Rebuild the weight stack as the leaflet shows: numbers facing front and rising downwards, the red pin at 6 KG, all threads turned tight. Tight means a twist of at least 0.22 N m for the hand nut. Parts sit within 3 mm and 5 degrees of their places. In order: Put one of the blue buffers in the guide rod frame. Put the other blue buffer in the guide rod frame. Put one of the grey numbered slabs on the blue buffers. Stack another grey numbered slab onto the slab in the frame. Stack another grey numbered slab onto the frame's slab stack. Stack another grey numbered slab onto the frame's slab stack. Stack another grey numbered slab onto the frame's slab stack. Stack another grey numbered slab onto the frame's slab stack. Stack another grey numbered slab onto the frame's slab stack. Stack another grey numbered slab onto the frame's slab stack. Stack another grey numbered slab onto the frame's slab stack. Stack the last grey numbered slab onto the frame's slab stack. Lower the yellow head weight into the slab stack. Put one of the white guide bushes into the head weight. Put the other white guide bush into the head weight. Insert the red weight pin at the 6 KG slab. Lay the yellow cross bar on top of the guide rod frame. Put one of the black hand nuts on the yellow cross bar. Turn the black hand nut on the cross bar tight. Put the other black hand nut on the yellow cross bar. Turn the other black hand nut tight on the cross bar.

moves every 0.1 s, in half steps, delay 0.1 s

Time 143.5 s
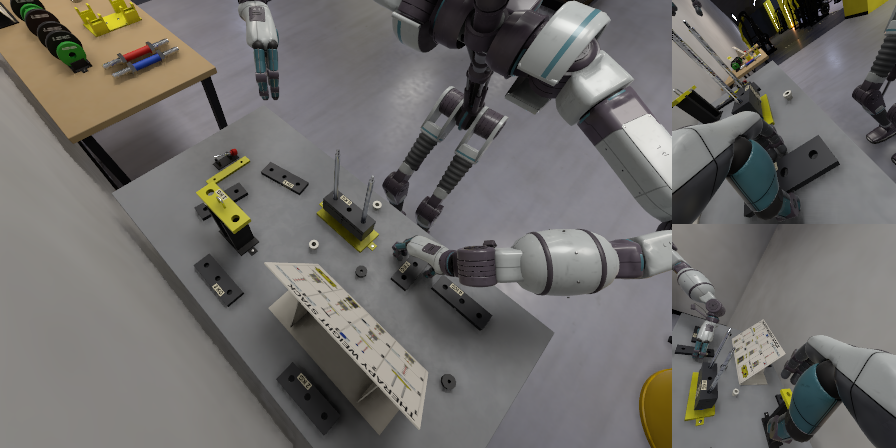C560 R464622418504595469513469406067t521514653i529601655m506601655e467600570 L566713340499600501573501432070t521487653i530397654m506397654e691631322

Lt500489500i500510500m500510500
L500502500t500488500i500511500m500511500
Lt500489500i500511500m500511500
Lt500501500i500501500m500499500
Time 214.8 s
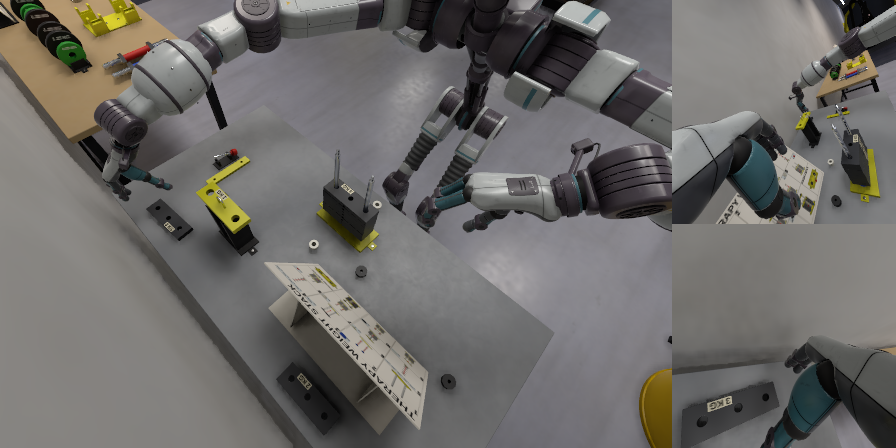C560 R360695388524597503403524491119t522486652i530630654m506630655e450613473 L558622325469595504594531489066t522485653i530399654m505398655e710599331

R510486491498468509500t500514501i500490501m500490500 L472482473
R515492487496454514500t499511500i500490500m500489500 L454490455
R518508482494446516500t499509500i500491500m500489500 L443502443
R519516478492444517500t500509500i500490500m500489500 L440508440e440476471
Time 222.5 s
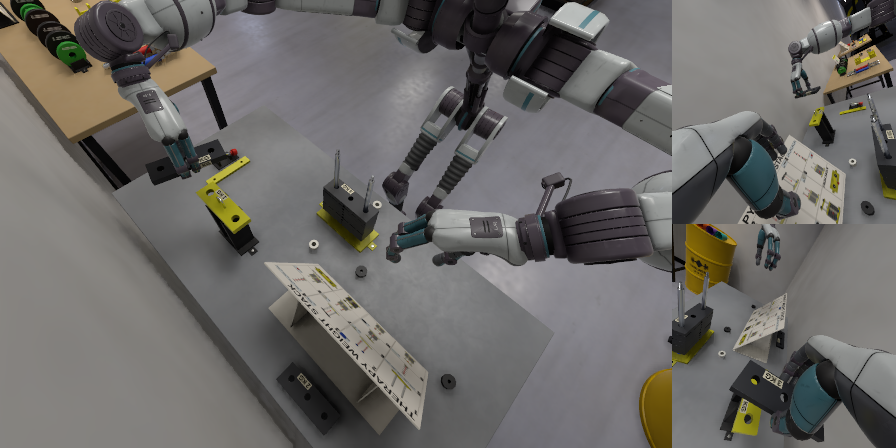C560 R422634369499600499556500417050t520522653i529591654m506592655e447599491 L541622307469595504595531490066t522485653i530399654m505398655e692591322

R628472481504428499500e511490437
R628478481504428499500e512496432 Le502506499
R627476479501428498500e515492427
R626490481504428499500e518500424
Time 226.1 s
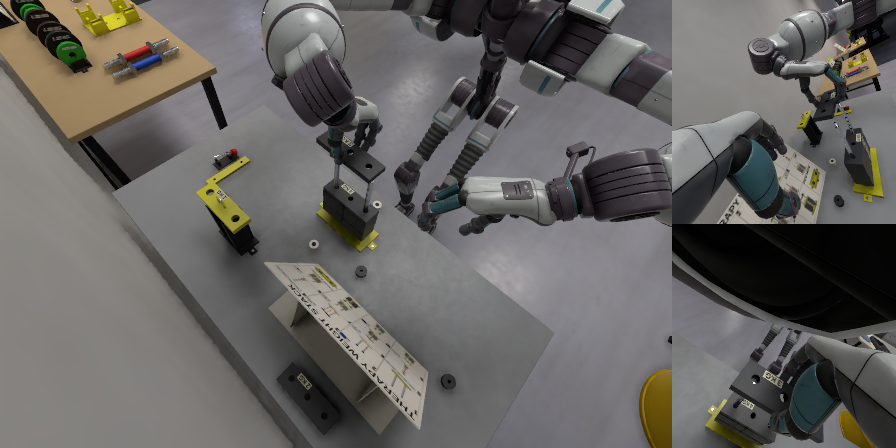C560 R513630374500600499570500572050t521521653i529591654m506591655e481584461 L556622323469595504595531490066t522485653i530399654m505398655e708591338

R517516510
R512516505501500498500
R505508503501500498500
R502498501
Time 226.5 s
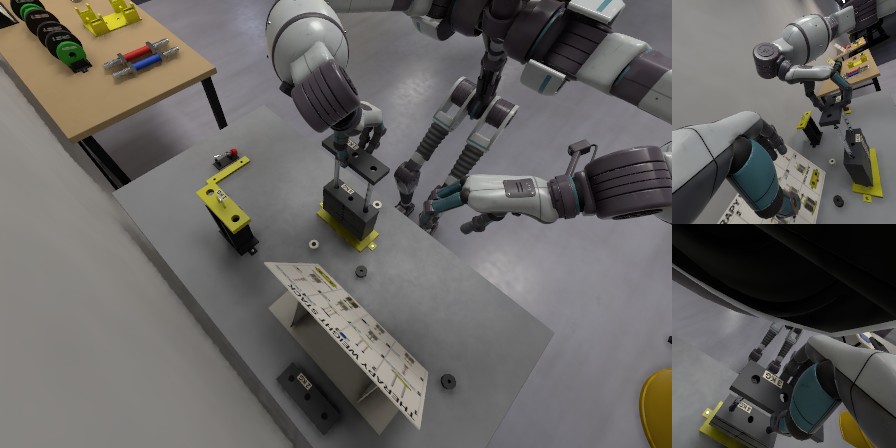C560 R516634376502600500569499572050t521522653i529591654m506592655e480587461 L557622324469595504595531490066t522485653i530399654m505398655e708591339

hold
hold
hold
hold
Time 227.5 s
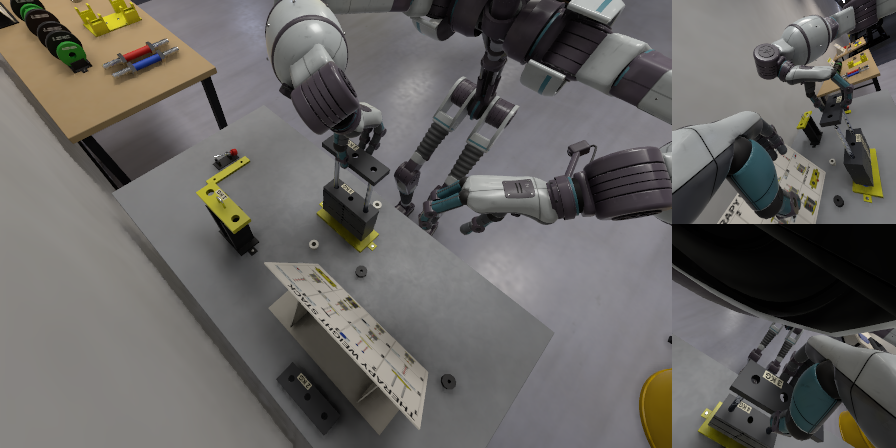C560 R516634376502600500569499572050t521521653i529591654m506592655e480588461 L557622324469595504595531490066t522485653i530399654m505398655e708591339

hold
R502508501e499502502
R503522503500502500500e497506503
R503526503e495512505
R501518502e497510503
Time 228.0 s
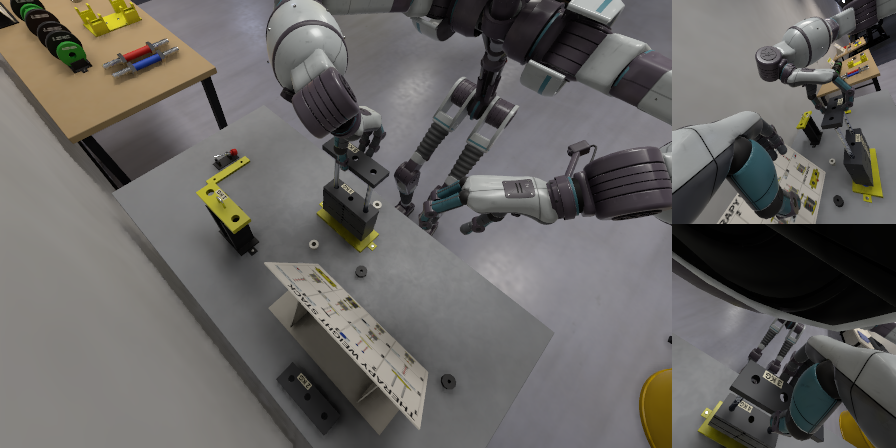C560 R516638376502600500570498572050t521521653i529591654m506592655e480589462 L557622324469595504595531490066t522485653i530399654m505398655e708591338

R500514500e498510501
R501510502e498508501
R502504501e499504502
Re501494502
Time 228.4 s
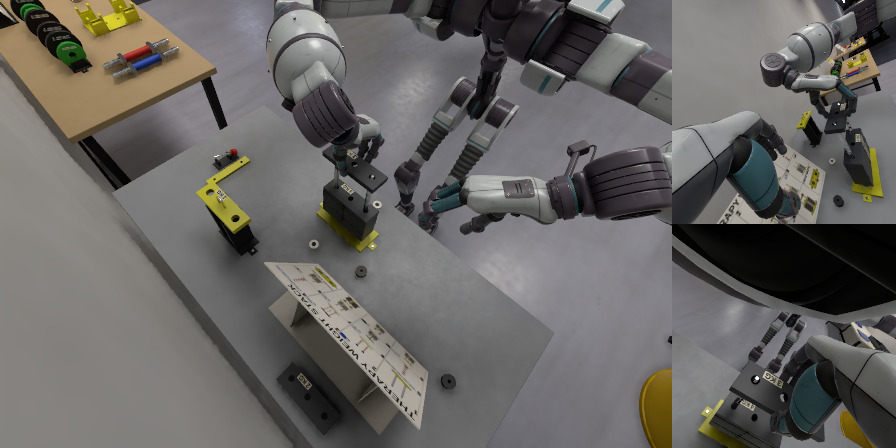C560 R516643377502600500570498571050t520521653i529591654m506592655e479592462 L557622324469595504595531490066t522485653i530399654m505398655e708591338

hold
hold
hold
R500520500
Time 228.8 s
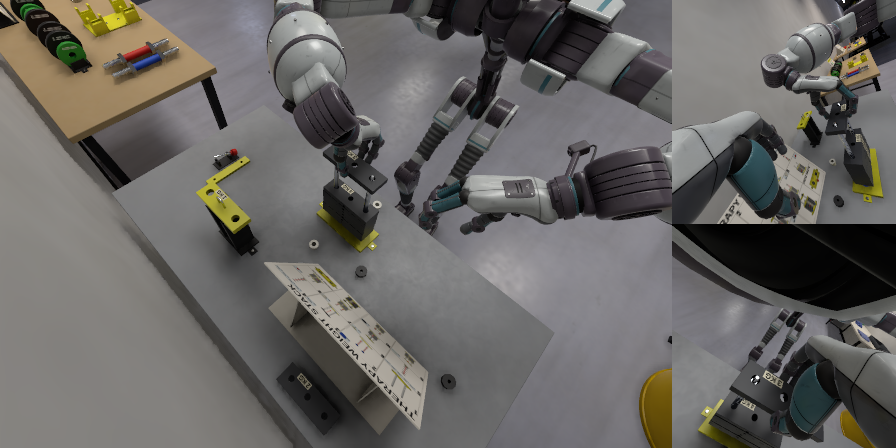C560 R516643376502600500570498571050t520521653i529591654m506592655e479591462 L557622324469595504595531490066t522485653i530399654m505398655e708590339

R500550500e496530499
R501576502e495538497
R500580500e496538499
R501578502e497538497
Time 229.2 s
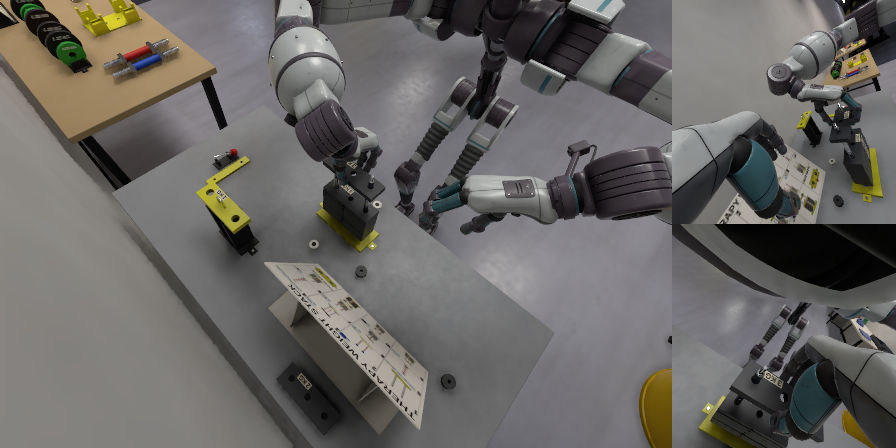C560 R516653376502600500570498571050t520521653i529591654m506592655e478597461 L557622324469595504595531490066t522485653i530399654m505398655e708591339

R501570502e498536499
R501556502e498528501
R501542502e499520498
R500528500e500514500
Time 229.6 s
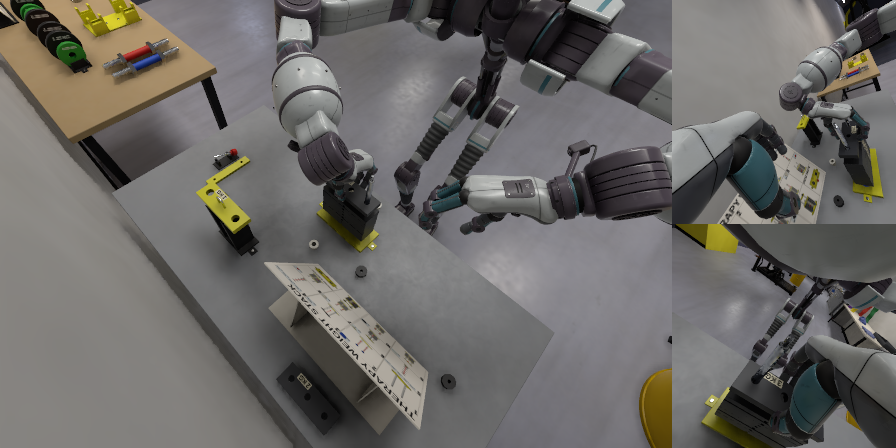C560 R516670377502600500570498571050t520522653i529591654m506592655e478605461 L557622324469595504595531490066t522485653i530399654m505398655e708591339

R500516500e500510500
R501506502e499504502
Re499498502
hold
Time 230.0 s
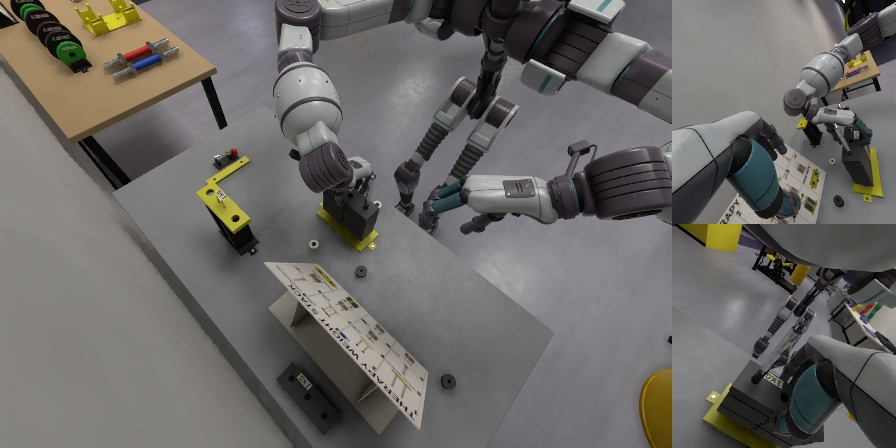C560 R516676376502600500570498571050t520522653i529591654m506592655e478608461 L557622324469595504595531490066t522485653i530399654m505398655e708591339

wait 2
R500500500t501519497i500488498m500493498
Rt500501500i500499500m500499500
Rt500499500i500501500m500501500
hold
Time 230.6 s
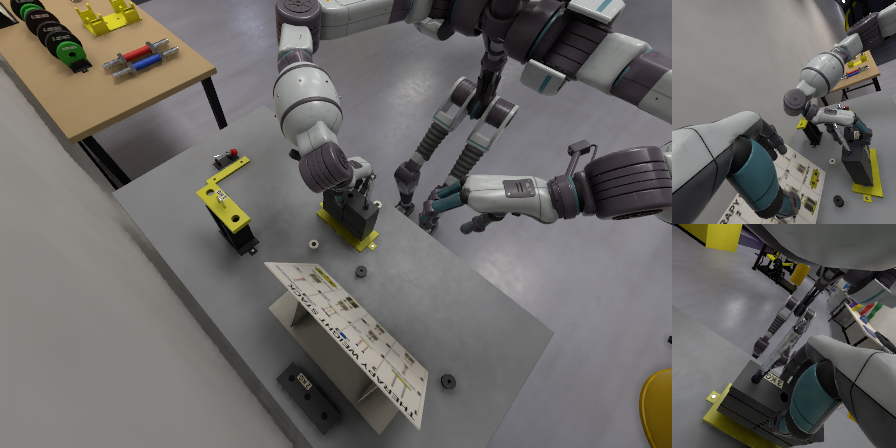C560 R516675377502600500570498571051t520520653i530592655m505592655e478608461 L557622324469595504595531490066t522485653i530399654m505398655e708591339

Rt500500499i500501500m500501500
Ri500501500m500501500
Rt500496500i500505500m500505500
Rt501493500i500509499m500509499
Rt501494501i500507500m500507500
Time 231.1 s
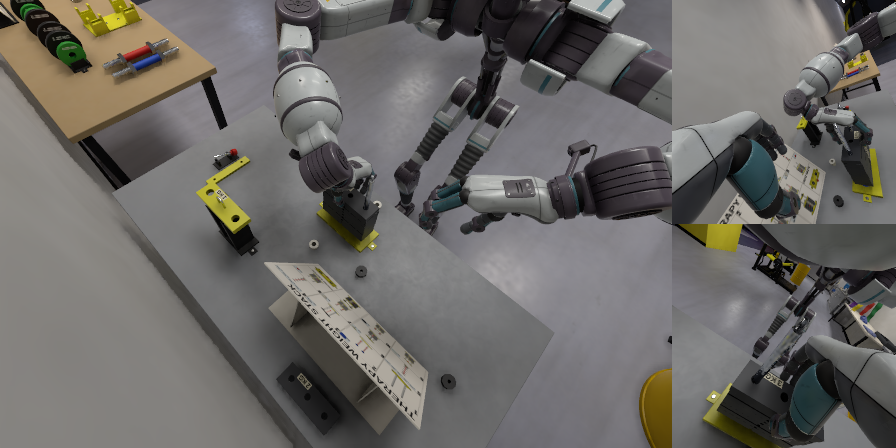C560 R516676376502600500570498571059t520517653i530596655m505597655e478608461 L557622324469595504595531490066t522485653i530399654m505398655e708591339

Rt501498500i500503500m500503500
Rt501501500
hold
R500486500t500501500 L505494505
R500460500 L514484515
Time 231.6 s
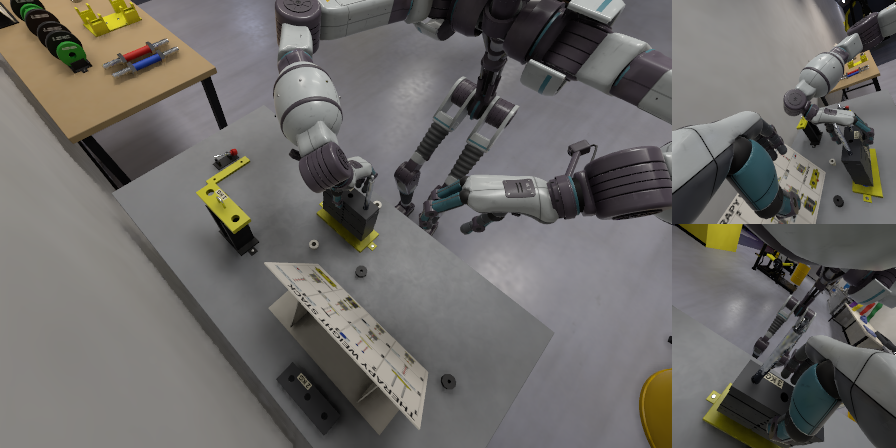C560 R516675377502600500570498571068t521514653i530602654m505602655e478608461 L557622324469595504595531490066t522485653i530399654m505398655e708591339

R502426501e499462504 L531480531
R502400501e501448504 L551486550
R502382501e504440505 L565496561
R502376499e508436500 L567504562500502500500
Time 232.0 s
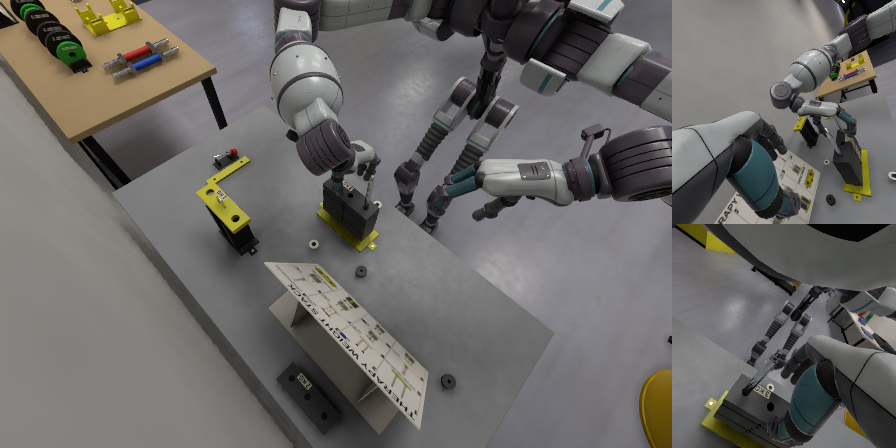C560 R516658377502600500570499571067t521514653i530602654m505602655e478601462 L565619332469595503595531490066t522485653i530399654m505398655e715593342

R502380499e510440499 L556512553
R499390498e512448497 L540514539
R499410498e510458497 L523512523
R499432498e510468497
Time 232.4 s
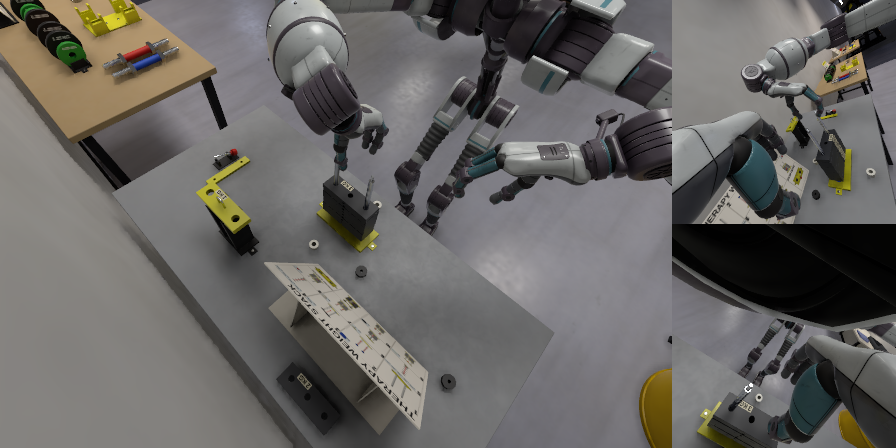C560 R516633377502600499570499571067t521514653i530601654m505602655e480588462 L576621342469595503594531489066t522485653i530399654m505398655e727598348

R500460500e506478500
R500484500
L498502501
hold
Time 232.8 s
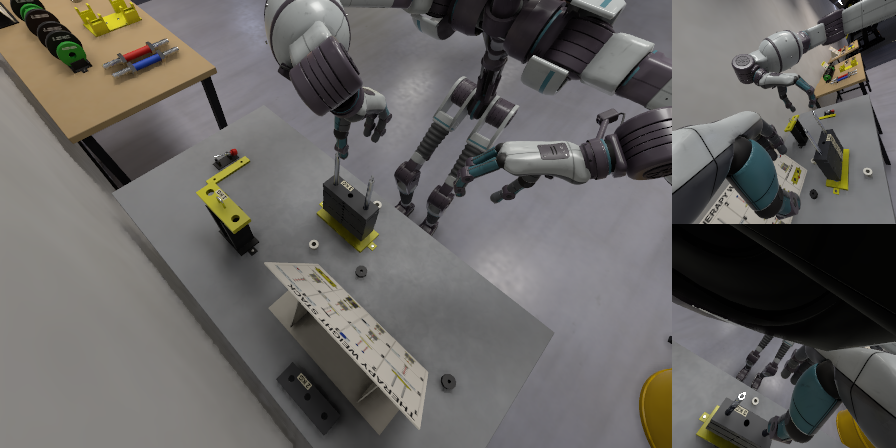C560 R516626377502600500570499571067t521514653i530601654m505602655e481583462 L576622343469595504594531489066t522485653i530399654m505398655e728599349

L500500500
R500500500499500498500
hold
L502498499
hold
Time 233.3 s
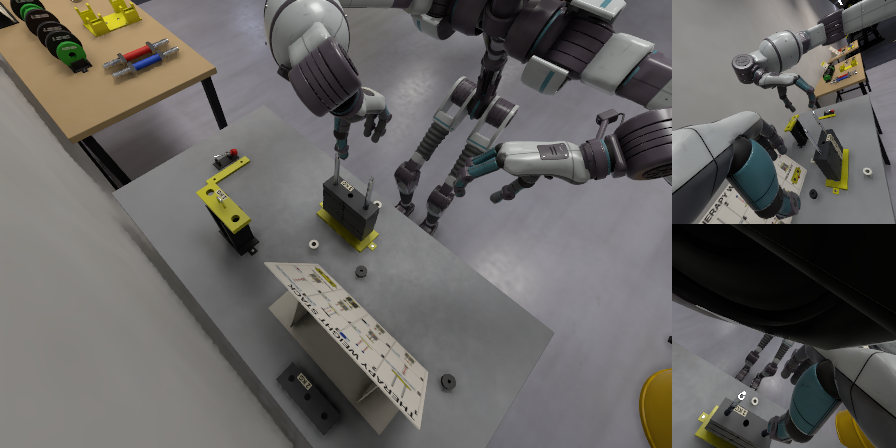C560 R516626377503600500570498571067t521514653i530601654m505602655e481583462 L576622343469595504595531489066t522485653i530399654m505398655e728599349

hold
hold
Rt506503501i500504500
Rt536520499i502519498m500513502
Rt562549485i504545489m500542499
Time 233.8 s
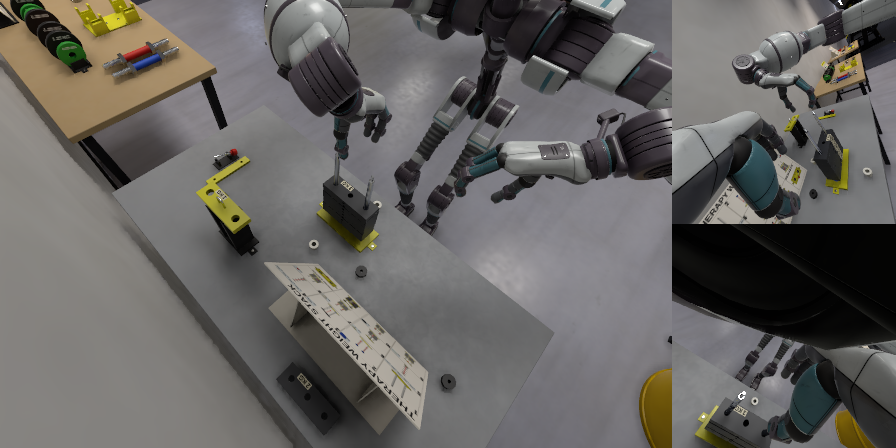C560 R516626377503600500570498571067t523515653i530602655m505602655e481583462 L577622343469595504594531489066t522485653i530399654m505398655e728599349

Rt560574462i506558477m501567486
Rt525584446i506551470m501568471
Rt490568452i504528479m501544473
Rt481538472i502512488
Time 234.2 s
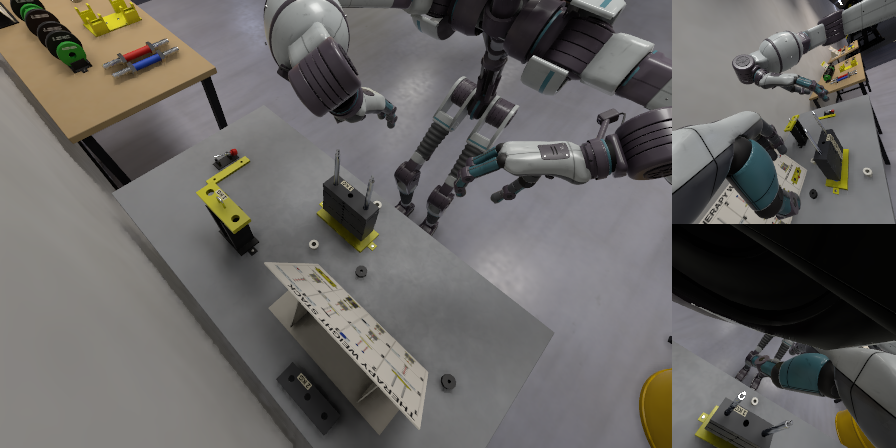C560 R516626377503600500570498571058t595588619i536663633m506670643e481583462 L577622343469595504594531489066t522485653i530399654m505398655e728599349

Rt492512490i499499501m500504496
Rt497492507i492473522m499475518
Rt492474516i487432535m499417526
Rt477458516i491402526m501379487
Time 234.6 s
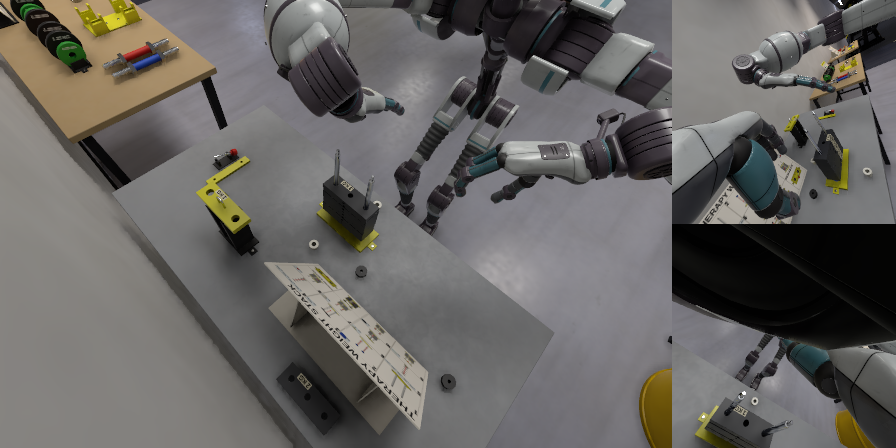C560 R516626377503600500570498571031t578623594i535667630m506682633e481583462 L577622343469595504595531489066t522485653i530399654m505398655e728599349

Rt463448502i497416508m503403450
Rt463456492i502451496m501453443
Rt478473492i501484496m501489475
Rt489489495i500495499m501497492
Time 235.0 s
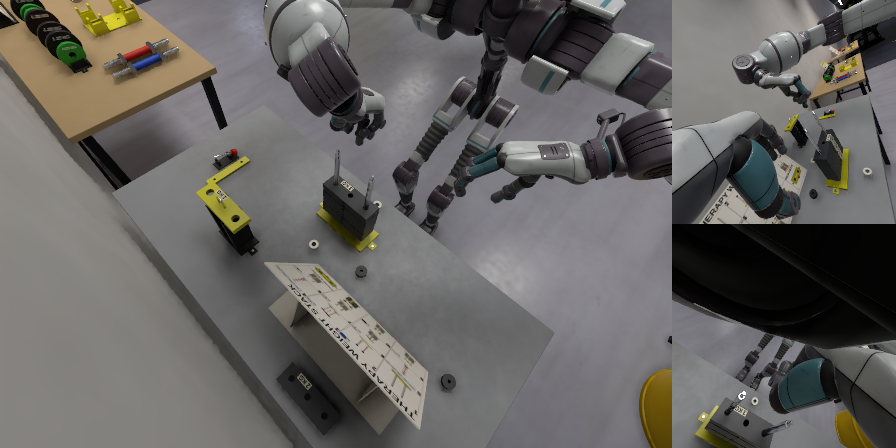C560 R516626377503600500570498571000t543568606i525564655m508557603e481583462 L577622343469595504595531489066t522485653i530399654m505398655e728599349

Rt494499496i501495499m500499496
Rt498499498 B502501500
Rt498499498 B509504500
B518509500
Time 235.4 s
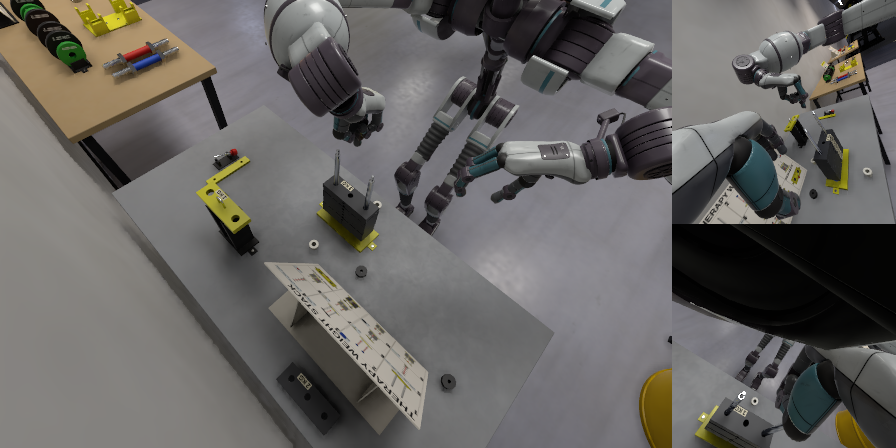C560 R516626377503600500570498571000t532554603i526562654m508554594e481583461 L577621343469595504594531489066t522485653i530399654m505398655e728599348

Rt499501497 B528515500
Rt499502497 B537519500
Rt499502498 B545523500
B550526500
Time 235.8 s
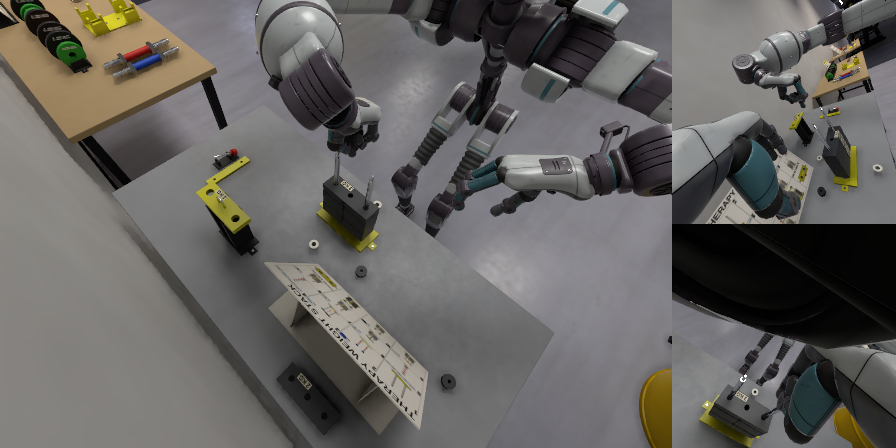C560 R513625365503600499570498571000t531553601i526560654m508554593e477583450 L573621331469595503594531489066t522485653i530399654m505398655e724599337

B555528500
R499500498 B558530500
B560531500
B560531500
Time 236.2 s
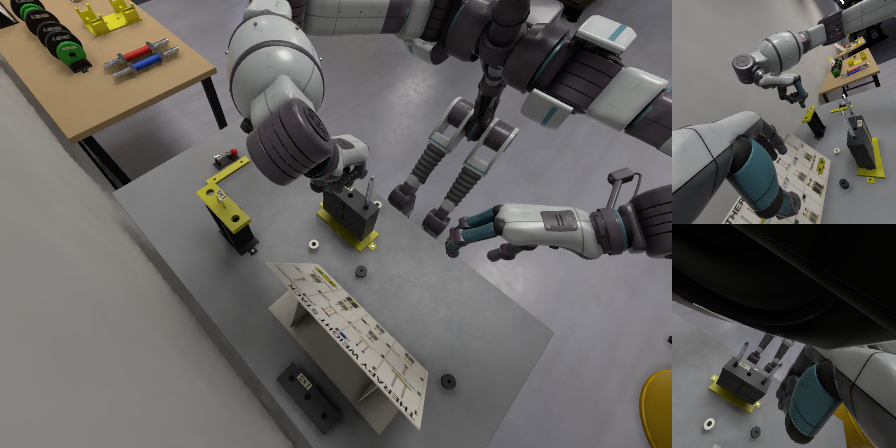C560 R505626340503600500570498571000t530554601i526560654m508554593e470583425 L565621306469595504594531489066t522485653i530399654m505398655e716599312

B559530500
B555528500
B550526500
B544523500
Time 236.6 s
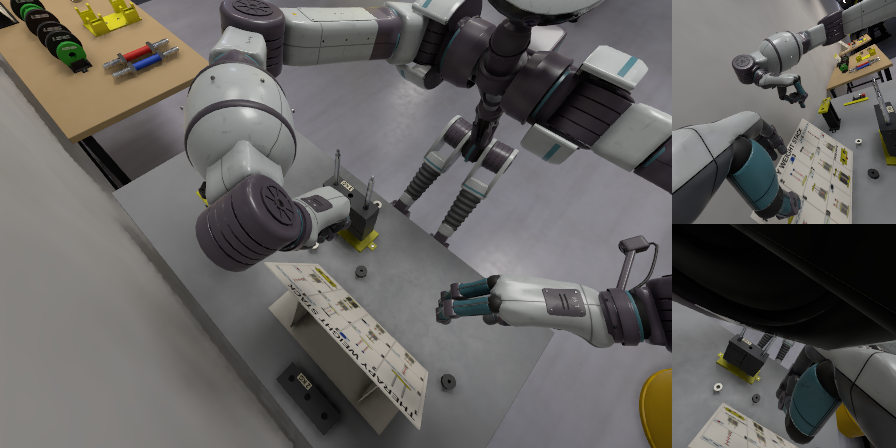C560 R496626312503600500570498571000t530554600i526560654m508554593e461583397 L557622278469595504595531489066t522485653i530399654m505398655e708599285

B537519500
B529515500
B520510500
B510505500
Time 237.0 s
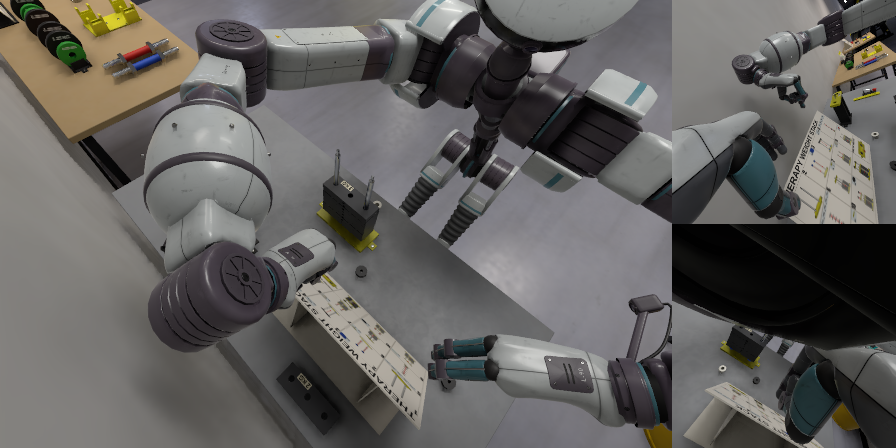C560 R491626294503600500570498571000t530554600i526560654m508554593e456583379 L551622260470595504595531489066t522485653i530399654m505398655e703599267

hold
hold
L502496506
hold
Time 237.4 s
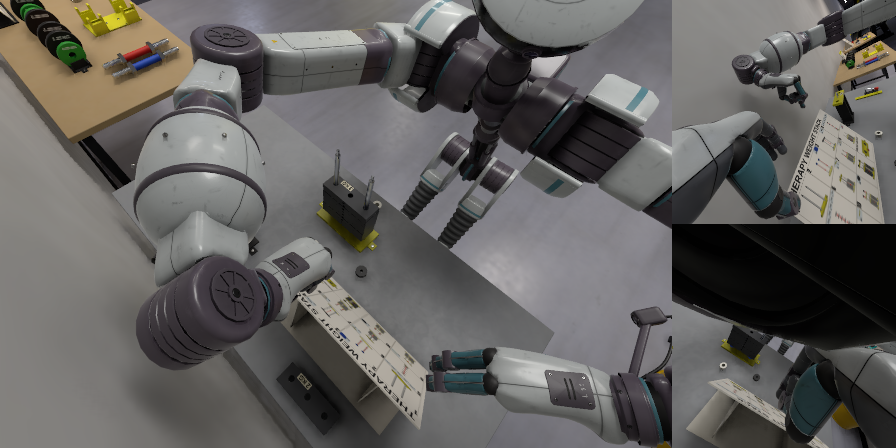C560 R490626292503600500570498571000t530554600i526560654m508554593e455583377 L551622258469595504595531489066t522485653i530399654m505398655e702599264

hold
hold
hold
hold
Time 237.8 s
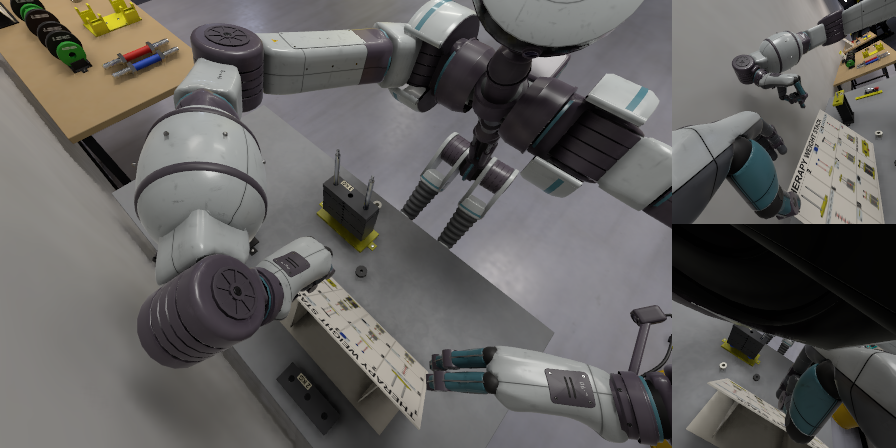C560 R490626291503600500570498571000t530554600i526560654m508554593e455583377 L551622258469595504595531489066t522485653i530399654m505398655e702599264

hold
R500500500500502500500
R498498499499516502500
R494498500497534503500
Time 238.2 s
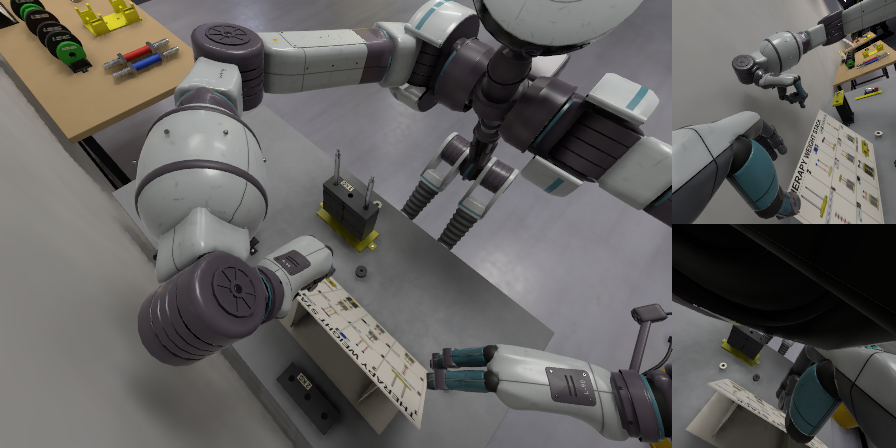C560 R490626292503600500570498571000t530554600i526560654m508554593e455583377 L551621258469595504594531489066t522485653i530399654m505398655e702599264

R488498501497550503500e479492543
R482504503495564505500e473490559
R477510500496570507500e471492568
R475518499496572507500e471498568
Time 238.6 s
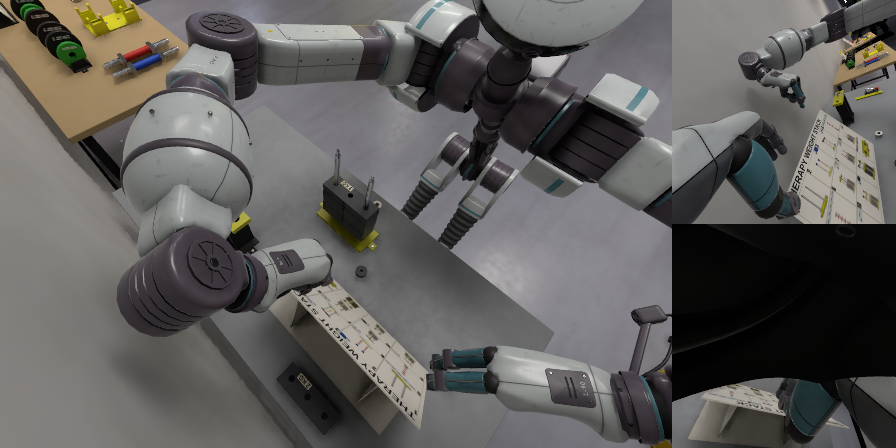C560 R488626291498600498590503543000t530554600i526560654m508554593e451582385 L551622258469595504594531489066t522485653i530399654m505398655e702599264

R476520494496574507500e476490569
R475528492498574507500e480488564
R474528491498574507500e484488561
R476530490500574506500e488486553
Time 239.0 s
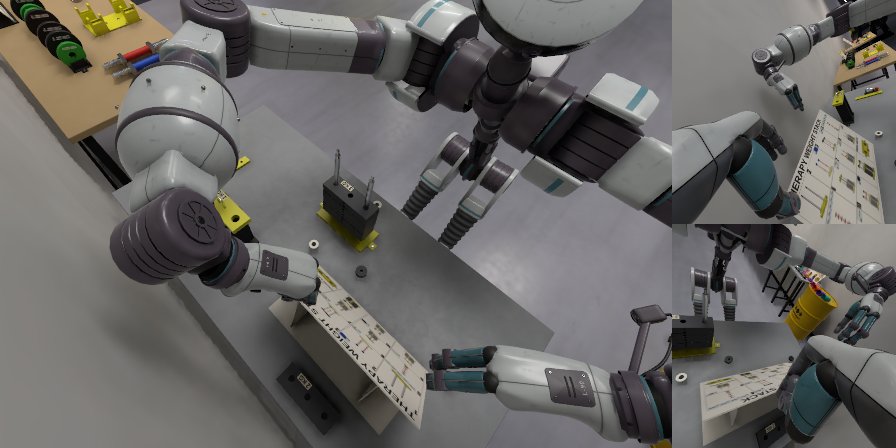C560 R483630291491600500599509490000t530554600i526560654m508554593e446580398 L551622258469595504594531489066t522485653i530399654m505398655e702599264

R478532488500572506500e493480543
R479534485502572508500e499474534
R481536485502574508500e503470524
R482538482504574505500e508464514
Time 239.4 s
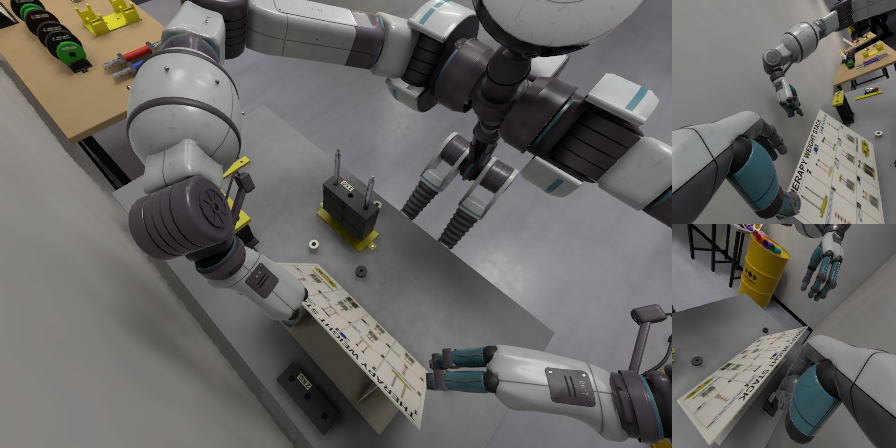C560 R478637288487599509579516441000t530554600i526560654m508554593e445575406 L551621258469595504594531489066t522485653i530399654m505398655e702599264

R484540482504572505500e513460503
R488542480505572505500e520456488
R490542478505574503500e525450478
R489544476505574503500e531450464
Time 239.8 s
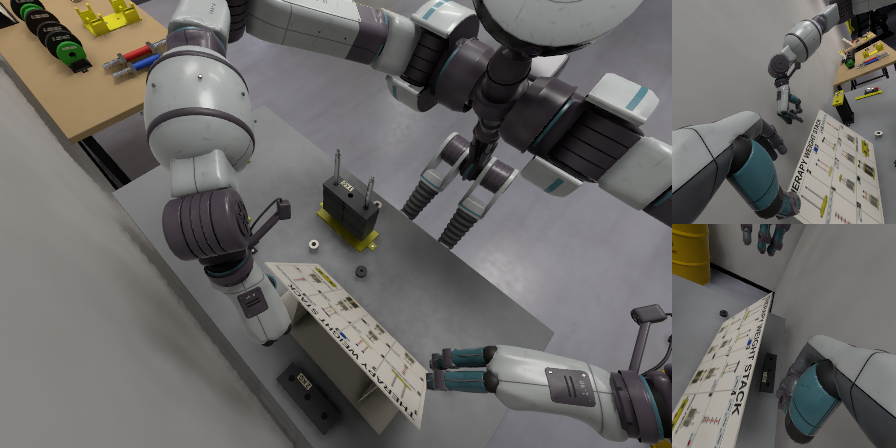C560 R474646285492597521537522410000t530554600i526560654m508554593e448567406 L551621258469595504595531489066t522485653i530399654m505398655e702599264

R491546476507572502500e525472462
R494550477507572502500e519494455
R495554476506574500500e511510457
R497554476506574498500e511516451
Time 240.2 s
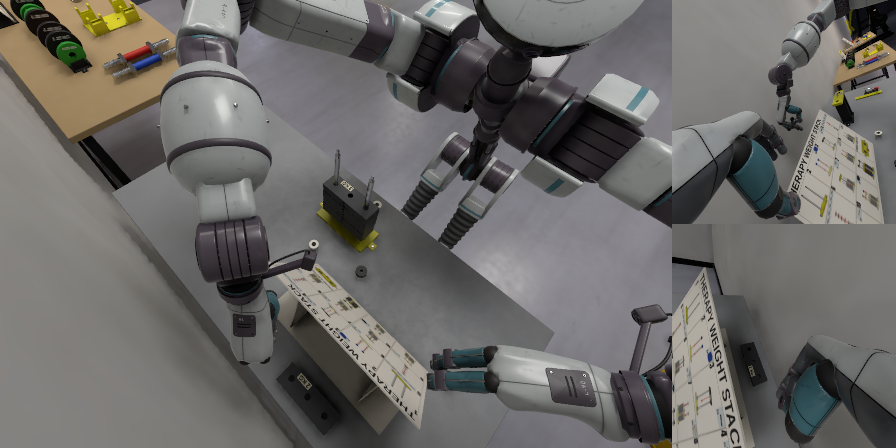C560 R473656280504596528485528405000t530554600i526560654m508554593e453562398 L551622258469595504595531489066t522485653i530399654m505398655e702599264

R499556475506572498500
R501558475508572498500
R506562476505574496500
R506566477505574495500e512540445
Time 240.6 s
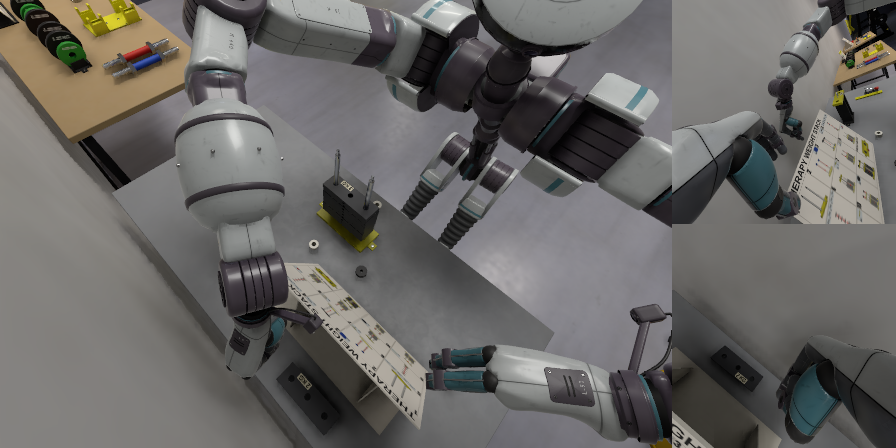C560 R474667275522594526439534428000t530554600i526560654m508554593e456565386 L551621258470595504595531489066t522485653i530399654m505398655e702599264

R507572479505572495500
R507576481503572495500
R508578485502570493500
R509580489500562494500
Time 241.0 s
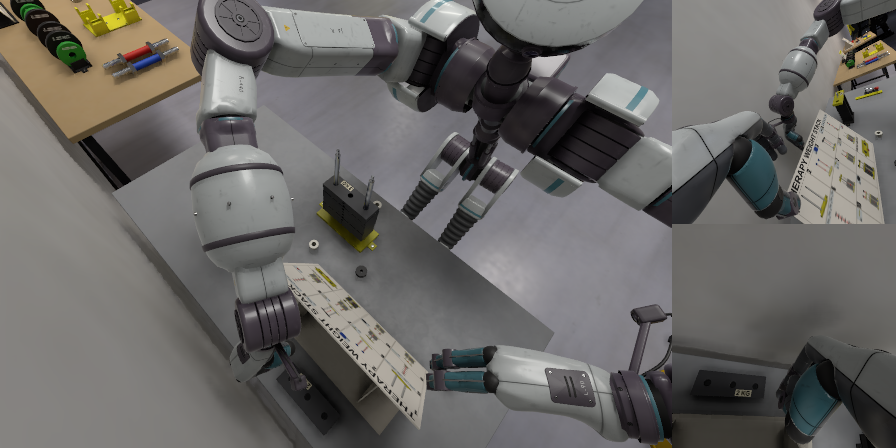C560 R476682269538592513413540471000t530554600i526560654m508554593e459573375 L551621258470595504595531489066t522485653i530399654m505398655e702599264

R505568495499548496500e494560479
R504550499499534498500
R498526501499518498500
hold
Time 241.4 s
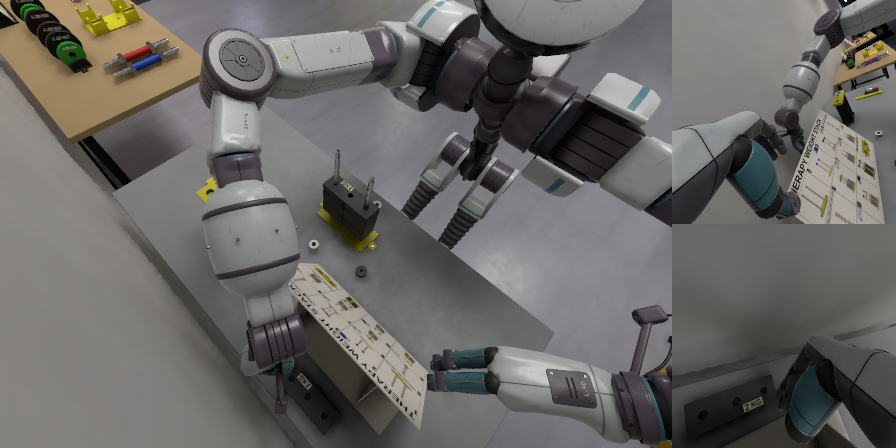C560 R478696267544590497410544505000t530554600i526560654m508554593e459584370 L551621258469595504594531489066t522485653i530399654m505398655e702599264

hold
R502500501
hold
hold
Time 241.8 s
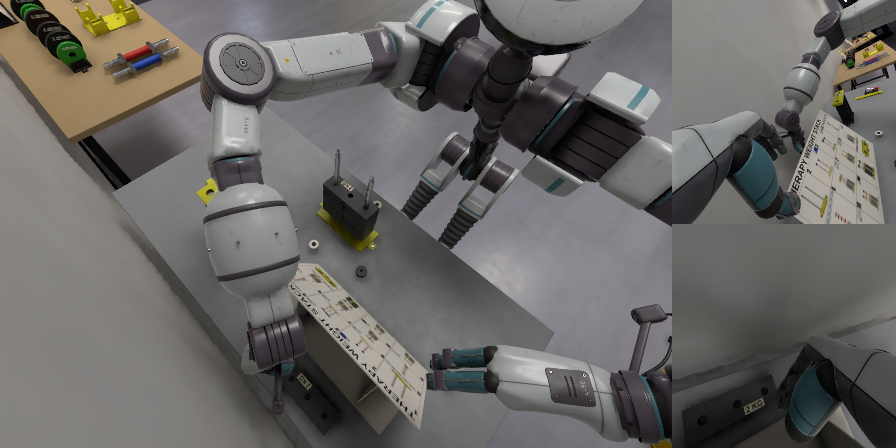C560 R478697267544590496411544507000t530554600i526560654m508554593e459585370 L551621258469595504594531489066t522485653i530399654m505398655e702599264

hold
hold
hold
Re506490492
Re518468484 Le500502500
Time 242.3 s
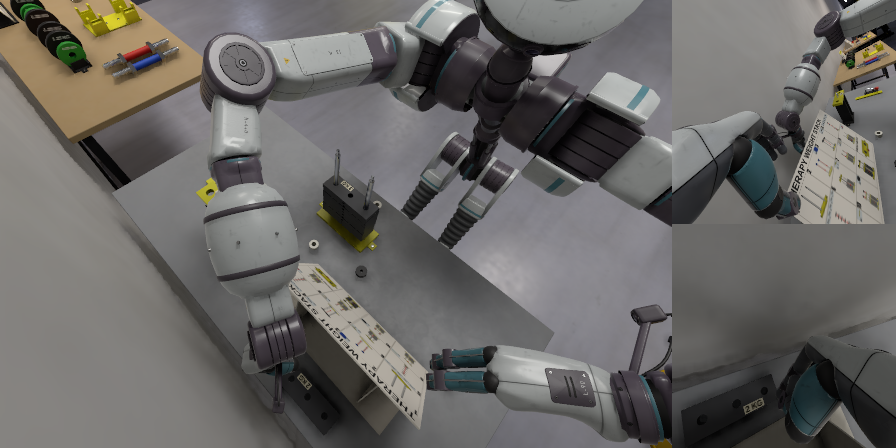C560 R478697267544590496411544507000t530554600i526560654m508554593e459585370 L551622258469595504595531489066t522485653i530399654m505398655e702599264

Re529450479
Re533450476
R500498500e537450475
R499496498e526466482
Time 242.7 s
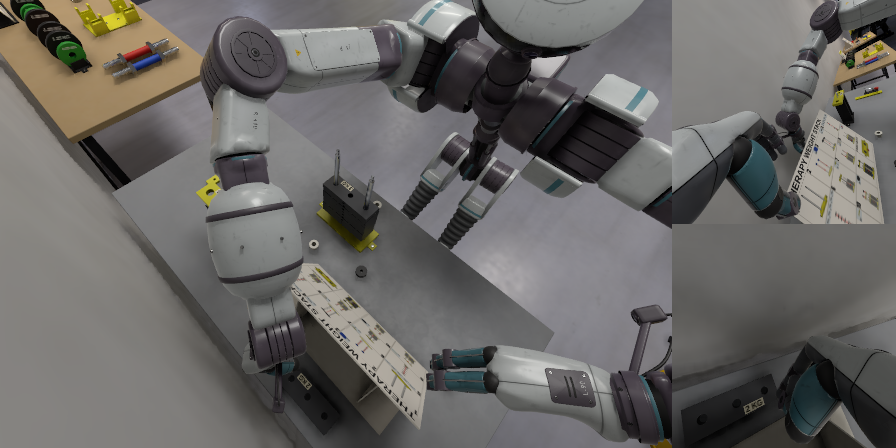C560 R478698267544590496411544507000t530554600i526560654m508554593e464577367 L551621258469595504595531489066t522485653i530399654m505398655e702599264

Re512488490
R498500501
hold
hold
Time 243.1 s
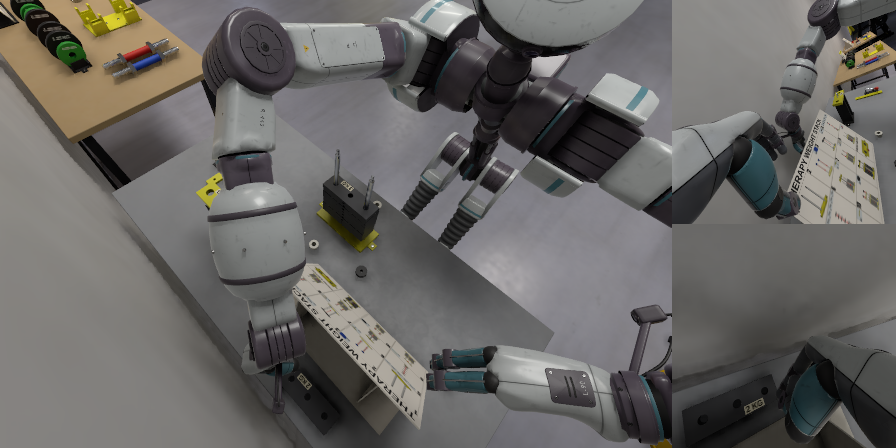C560 R478697267544590496411544507000t530554600i526560654m508554593e467572364 L551622258469595504595531489066t522485653i530399654m505398655e702599264

R501502498
R504518486506498500500e501534481
R508536475513494501500e500568469
R508552477512494499500e496576472
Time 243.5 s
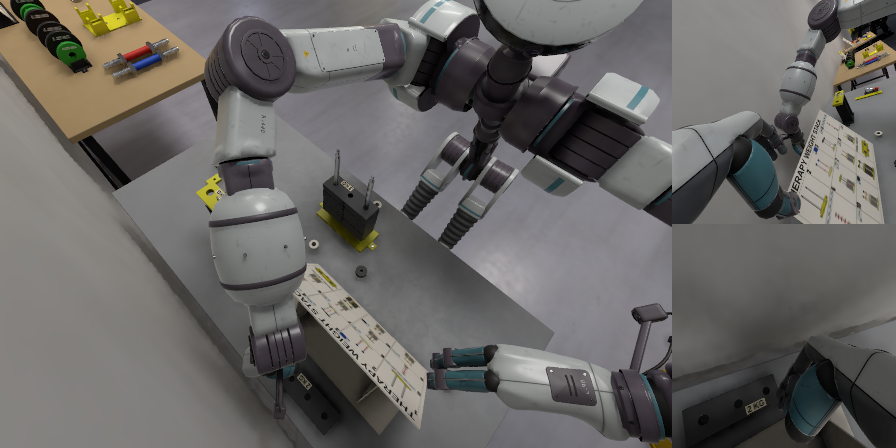C560 R478699266544590500410544507000t530554600i526560654m508554593e467575363 L551621258469595504594531489066t522485653i530399654m505398655e702599264

R506554484508496500500e495572483
R503546495e488564495
R499530498e483554507
R501524502e487542506
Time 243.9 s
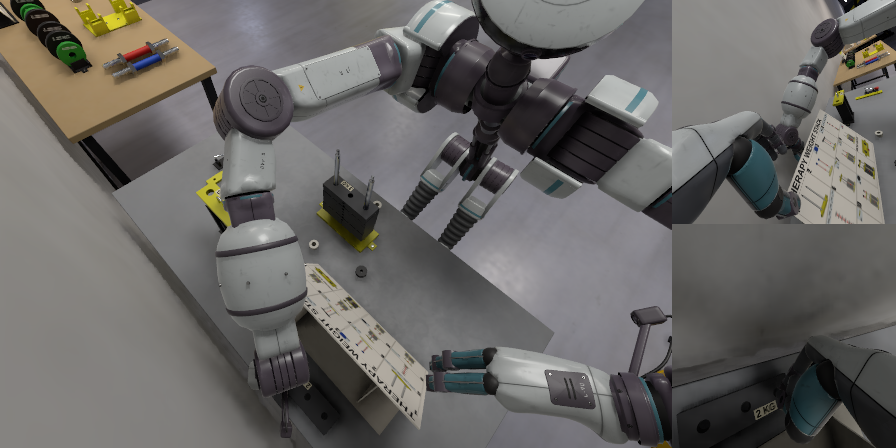C560 R479710263544590506410544507000t530554600i526560654m508554593e466591359 L551621258469595504594531489066t522485653i530399654m505398655e702599264

R501524502e492532502
R499510498e495516504
Re497506503
hold
